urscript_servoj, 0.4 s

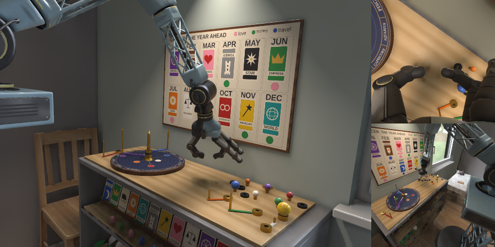R joints 8 52 -17 103 68 22 -12, 755 -226 986, 31 3 -95, 35 -93 8, 35, tips 0 -30 158, 30 125 157, 0 28 160, -30 125 156. Torso joints 716. Camera -181 -782 1301, 80 58 -16, 59 -80 5
servoj([0.1364, 0.9038, -0.3049, 1.8063, 1.1916, 0.3886, -0.2072])
rq_move(196)
set_thumb([0.000, -0.030, 0.158])
set_index([0.030, 0.125, 0.157])
set_middle([0.000, 0.028, 0.160])
set_ring([-0.030, 0.125, 0.156])
set_torso([0.716])

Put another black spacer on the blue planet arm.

servoj([0.1314, 0.9399, -0.3255, 1.7869, 1.3089, 0.2986, -0.0240])
set_thumb([0.000, -0.031, 0.158])
set_index([0.030, 0.125, 0.156])
set_middle([0.000, 0.029, 0.160])
set_ring([-0.030, 0.126, 0.156])
